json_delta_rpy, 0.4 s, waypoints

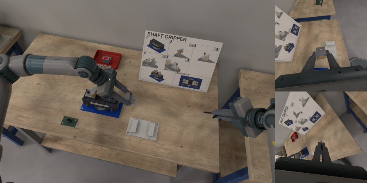R 726 -304 264, 30 50 -82, -32 -75 -57, 5. L 643 68 177, 26 -58 -77, -91 -41 0, 44. Base. Camera 249 -193 941, 49 27 -83, 51 -86 3

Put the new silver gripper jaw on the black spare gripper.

{"right": {"position": {"x": -0.2, "y": 0.2, "z": 0.1}, "grip": 0.00}, "left": {"position": {"x": -8.9, "y": 108.3, "z": 12.2}, "rotation": {"roll": -0.4, "pitch": 0.0, "yaw": -5.0}, "grip": 0.26}, "base": {"forward": 0.0, "left": -0.4, "turn_left": 0.0}}
